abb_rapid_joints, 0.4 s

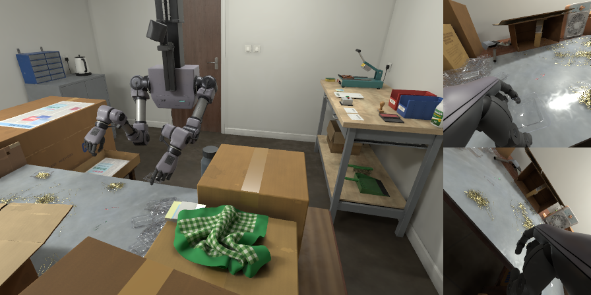R joints 21 -4 120 -18 -103 -11, 499 -309 92, -2 -25 -97, 100 -7 0, 14, tips 16 26 108, 23 67 110, 5 44 75, -11 40 67, -27 38 60. L joints 41 -14 79 9 -85 12, 664 76 68, -8 -42 -90, -100 8 5, 38, tips 15 -11 124, 24 -83 126, 5 -44 70, -11 -40 63, -27 -38 57. Torso joints 301. Base. Camera 1608 479 697, -90 -10 -43, -11 99 0
T_ROB_R: MoveAbsJ [21.4,-4.1,119.8,-18.2,-102.9,-10.9], vmax, fine, tool0;
T_ROB_R: g_MoveTo 14.0;
T_ROB_R: Set_thumb [15.6,26.4,108.4];
T_ROB_R: Set_index [22.7,67.0,109.6];
T_ROB_R: Set_middle [5.0,43.7,74.6];
T_ROB_R: Set_ring [-11.3,39.9,66.6];
T_ROB_R: Set_little [-27.0,37.6,59.6];
T_ROB_L: MoveAbsJ [41.0,-13.5,79.4,9.0,-84.9,12.3], vmax, fine, tool0;
T_ROB_L: g_MoveTo 37.8;
T_ROB_L: Set_thumb [15.4,-10.5,124.4];
T_ROB_L: Set_index [23.7,-82.8,125.6];
T_ROB_L: Set_middle [5.0,-43.8,70.4];
T_ROB_L: Set_ring [-11.4,-40.2,62.7];
T_ROB_L: Set_little [-27.1,-37.7,56.7];
Set_torso [300.8];
Set_base [0.0,0.0,0.0];

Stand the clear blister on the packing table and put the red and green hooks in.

T_ROB_R: MoveAbsJ [21.3,-4.2,119.8,-18.2,-103.0,-10.9], vmax, fine, tool0;
T_ROB_R: g_MoveTo 14.4;
T_ROB_R: Set_thumb [15.5,26.5,108.4];
T_ROB_R: Set_index [22.7,66.7,109.7];
T_ROB_R: Set_middle [5.0,43.7,74.0];
T_ROB_R: Set_ring [-11.1,40.5,65.9];
T_ROB_R: Set_little [-26.7,37.5,60.0];
T_ROB_L: MoveAbsJ [42.9,-15.7,65.6,6.8,-72.4,11.9], vmax, fine, tool0;
T_ROB_L: g_MoveTo 34.3;
T_ROB_L: Set_thumb [15.3,-12.7,124.4];
T_ROB_L: Set_index [23.3,-81.2,125.7];
T_ROB_L: Set_middle [5.0,-43.8,70.3];
T_ROB_L: Set_ring [-11.3,-40.2,63.4];
T_ROB_L: Set_little [-27.1,-37.7,56.6];
Set_base [0.0,0.1,0.0];
